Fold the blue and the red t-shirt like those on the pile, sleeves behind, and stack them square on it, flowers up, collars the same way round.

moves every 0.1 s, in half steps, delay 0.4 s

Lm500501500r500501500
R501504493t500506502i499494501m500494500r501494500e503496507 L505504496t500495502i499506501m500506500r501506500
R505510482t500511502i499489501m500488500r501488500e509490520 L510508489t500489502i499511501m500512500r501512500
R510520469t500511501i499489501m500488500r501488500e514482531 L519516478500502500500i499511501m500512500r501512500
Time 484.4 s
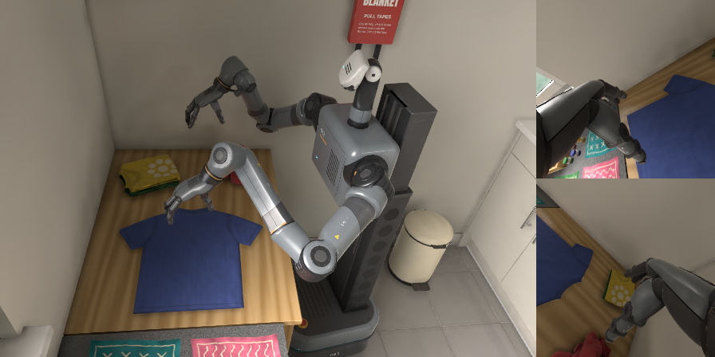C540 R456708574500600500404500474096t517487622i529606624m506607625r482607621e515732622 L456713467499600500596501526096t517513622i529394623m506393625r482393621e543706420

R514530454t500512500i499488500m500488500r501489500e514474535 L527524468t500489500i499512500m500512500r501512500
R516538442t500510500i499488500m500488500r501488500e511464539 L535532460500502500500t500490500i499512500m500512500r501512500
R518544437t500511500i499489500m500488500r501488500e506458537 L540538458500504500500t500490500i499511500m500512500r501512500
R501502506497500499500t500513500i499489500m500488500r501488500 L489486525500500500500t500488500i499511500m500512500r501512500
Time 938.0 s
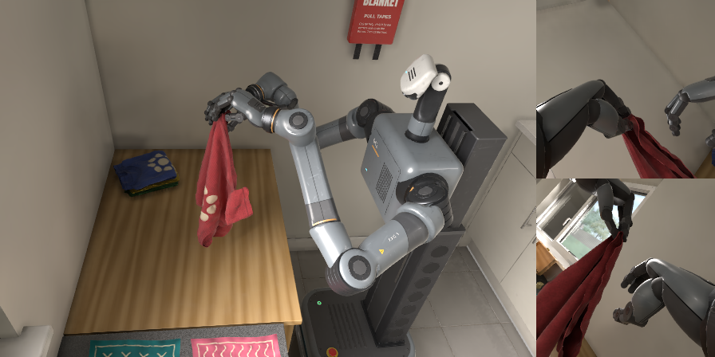C540 R475667508447569451449427453042t517517624i526576625m506576624r485576621e552725577 L478640484428562531556579475000t515463624i524451625m506451625r487452621e557683394

R503522551493492508500
R501528550493490508500
R501534550492490506500
R500540548492490506500
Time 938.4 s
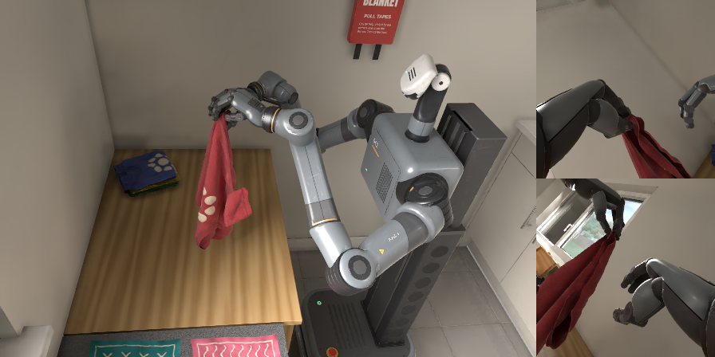C540 R477669517446565446454424454042t517517624i526576625m506576624r485576621e558728581 L478640484428562531556579475000t515463624i524451625m506451625r487452621e557683394

R498544545493490508500
R499546540493492508500
R497546537490492507500
R496548535488490508500
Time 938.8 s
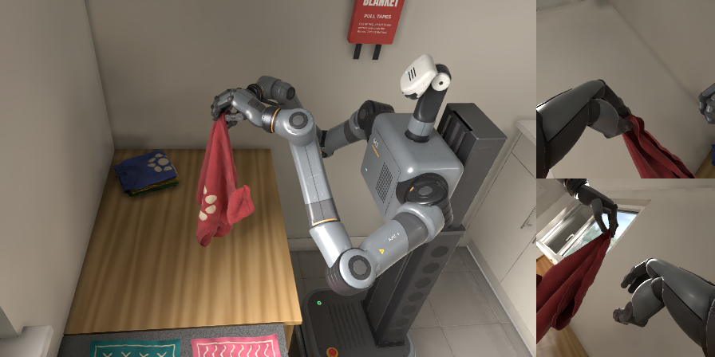C540 R477675528447558439462419456042t517517624i526576625m506576624r485576621e568732585 L478640484428562531556579475000t515463624i524451625m506451625r487452621e557683394

R497548532488490508500
R496548530489492509500
R496548526491492509500
R498544519490492507500
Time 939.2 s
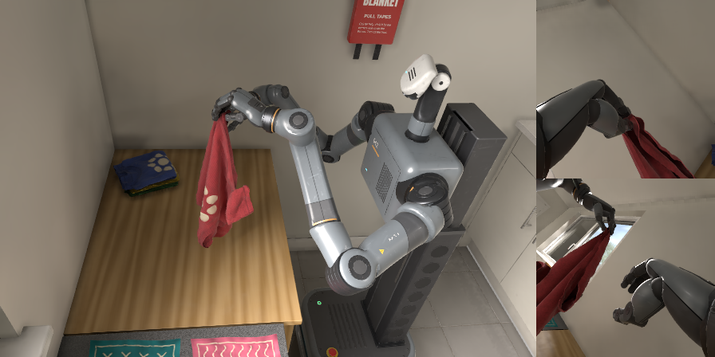C540 R476685536448550431470414460042t517517624i526576625m506576624r485576621e576737583 L478640484428562531556579475000t515463624i524451625m506451625r487452621e557683394

R498534514493494503500
R498522510495496502500
R499510503
R500502500
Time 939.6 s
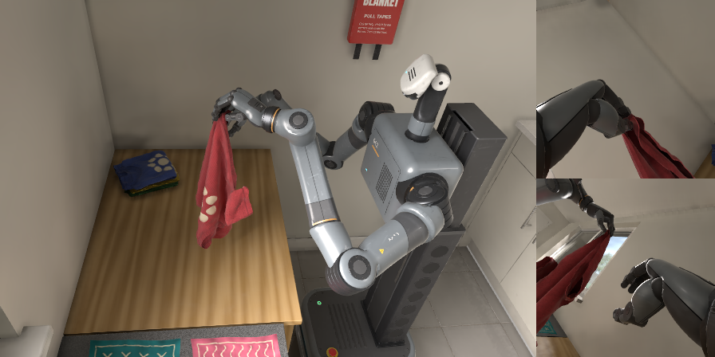C540 R476695542450541424478409466042t517517624i526576625m506576624r485576621e580740578 L478640484428562531556579475000t515463624i524451625m506451625r487452621e557683394

hold
hold
hold
R499500503498500496500t500497500i500503500m500503500r500503500 L499500503
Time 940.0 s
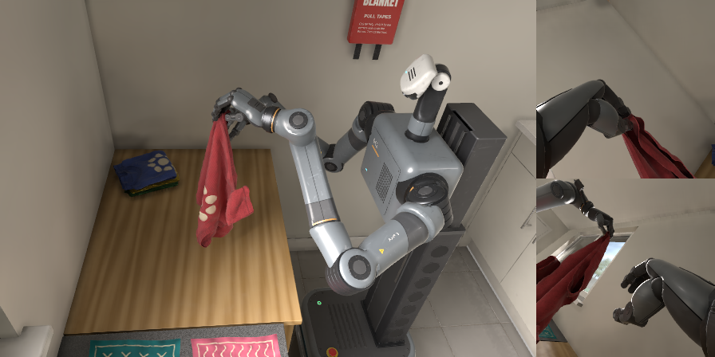C540 R475700543451537421481407469042t517517624i526576625m506576624r485576621e580742576 L478640484428562531556579475000t515463624i524451625m506451625r487452621e557683394

R498500505495500494500
R496502511493502490500 L498500505
R496502515490502487500t500499500 L494498507500502500500
R495500518487502482500 L493498510
R494500516486502480500 L492500510500502500500
R494500516485502481500 L492500512
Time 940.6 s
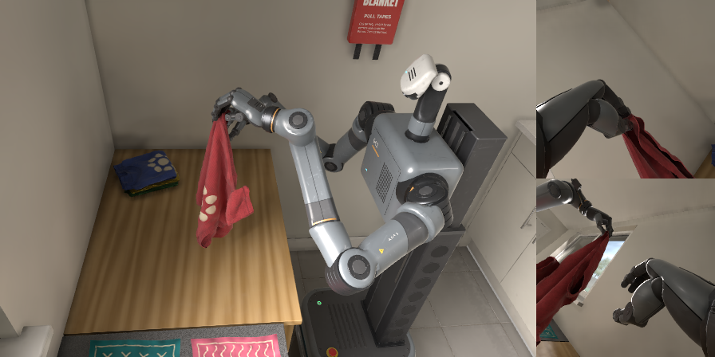C540 R475700544452537420478407470046t517515624i526578625m506578624r485578621e580742576 L478640484428562531556579475000t515463624i524451625m506451625r487452621e556683395

R494502516485502481500 L492498512501502502500
R496502515484502479500 L492498512501504502500
R496502515484502479500 L492500510
R497502512485502481500 L492500512500502500500
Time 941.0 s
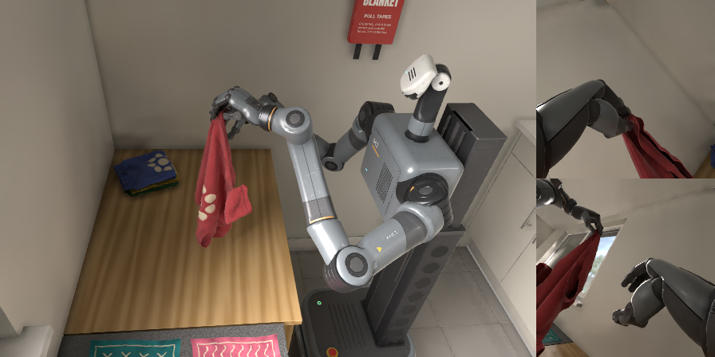C540 R474700547456536418466409478048t517515624i526579625m506579624r485579621e581741577 L476640486428562532556579474000t515463624i524451625m506451625r487452621e555682396

R496502511486502480500 L491500513
R496500511486502478500 L491498513500502500500
R496502511485502481500 L492498512
R497502508485502481500 L491500513500502500500
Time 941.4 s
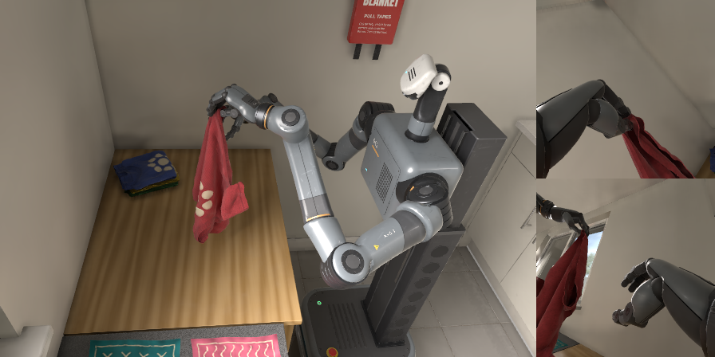C540 R473700551460533414451413490048t517514624i526579625m506579624r485579621e582741578 L474640489429561534555579473000t515463624i524451625m506451625r487452621e554683398

R496502506484502479500 L491500513
R498502505484502479500 L491500513500502500500
R497502503485502481500 L491500513500504500500e494490507
R497502503486502480500 L491498515
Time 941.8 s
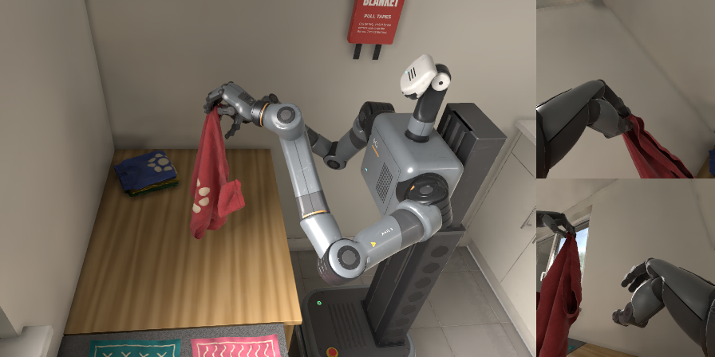C540 R472700553464529411438421500048t517514624i526579625m506579624r485579621e583741580 L472640492429561535555579473000t515463624i524451625m506451625r487452621e552682401

R499502503486502480500 L491498513
R501502502486504480500 L490500516500502500500
R500502500489508481500 L489500514500504500500
R501502497494514481500 L489498514
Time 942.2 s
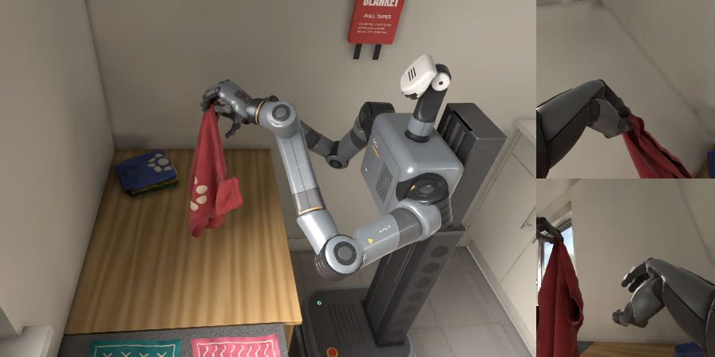C540 R471701554467524409427433509048t517514624i526579625m506579624r485579621e585741581 L470641495430562536555579471000t515463624i524451625m506451625r487452621e550681403

R502500495496516482500 L491498515500502500500
R503500497496518482500 L491498515500502500500
R502502495494518483500e517506490 L490500516500504500500
R501502493494518483500 L488500517
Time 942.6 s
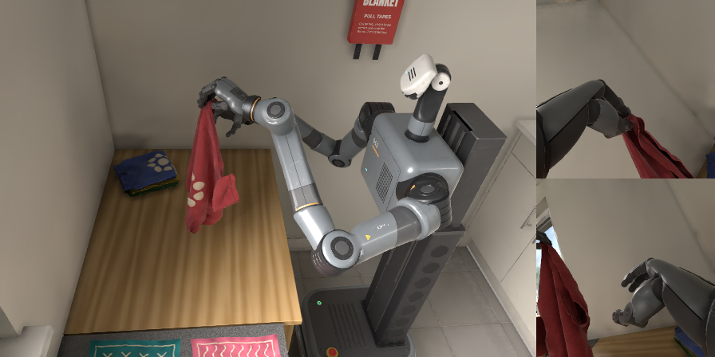C540 R471701554467520408418446518048t517514624i526579625m506579624r485579621e589741583 L467640498431562537554579470000t515463624i524451625m506451625r487452621e549680405

R501500493496518482500 L487500515501502502500
R503502492496518482500 L487500515501502502500
R503502492496518482500 L489500518500504500500
R502502490496518482500 L488498517500504500500
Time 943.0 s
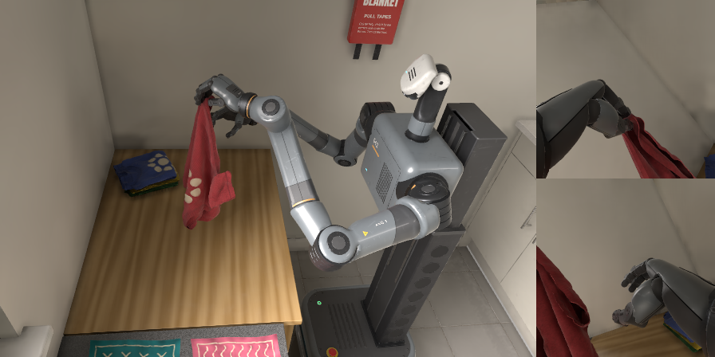C540 R471702554458522412414459531048t517514624i526579625m506579624r485579621e593741584 L465640502432562539554579469000t515463624i524451625m506451626r487452621e547680408

R501502488496516482500 L488498517
R501502488496518482500 L486500517500502500500
R503500488496518482500 L487500519500504500500
R503500488495518480500e487504477 L489500518
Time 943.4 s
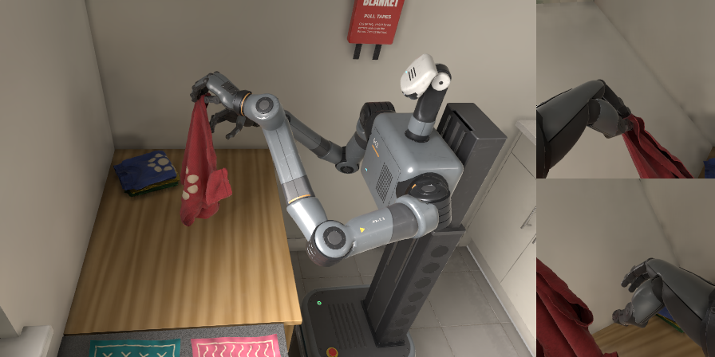C540 R471702552450526418414472544048t517514624i526579625m506579624r485579621e594744576 L462640505432562540553579468000t515463624i524451625m506451626r487452621e546679412

R502502486496516482500e490500493 L488498517500502500500
R503500488495516485500e490500493 L488498517500502500500
R503500488496514486500e488500499 L490500516
R502500490498510490500e491498509 L492500510500502500500
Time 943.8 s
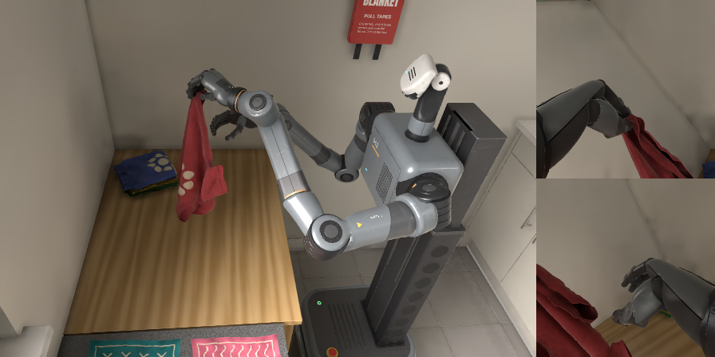C540 R471702550443531424418485556048t517514624i526579625m506579624r485579621e592747566 L459640510433562542552579467000t515463624i524451625m506451626r487452621e544678415

R501500493499506494500e494496511 L494498507
R502500495500502496500
hold
R500500500500500500500
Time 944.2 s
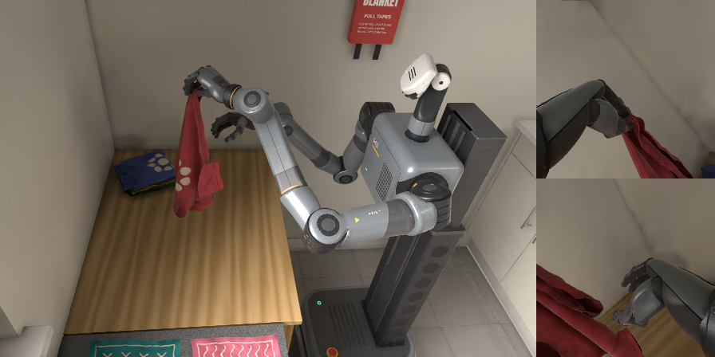C540 R472703548438535430425497566048t517514624i526579625m506579624r485579621e589747565 L456640513434562543552579466000t515463624i524451625m506451626r487452621e543677419

hold
hold
hold
hold
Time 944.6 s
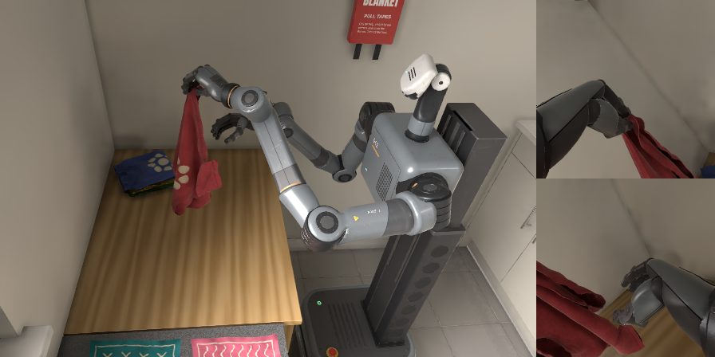C540 R472703547437538432426500568048t517514624i526579625m506579624r485579621e589746567 L455640514434562543551579466000t515463624i524451625m506451626r487452621e542677420

hold
hold
hold
hold
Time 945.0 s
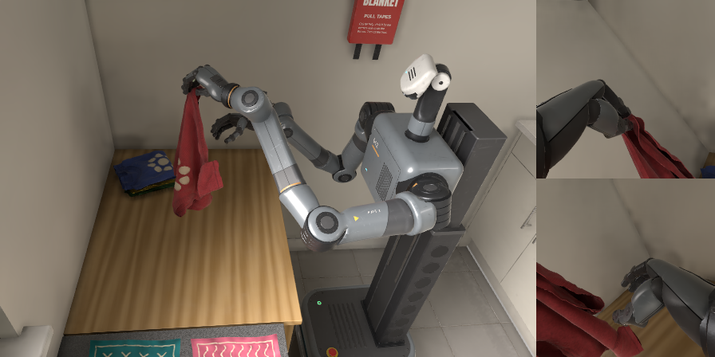C540 R472703547437537432427500568048t517514624i526579625m506579624r485579621e589747566 L455640514434562543551579466000t515463624i524451625m506451626r487452621e542677420

hold
hold
hold
hold
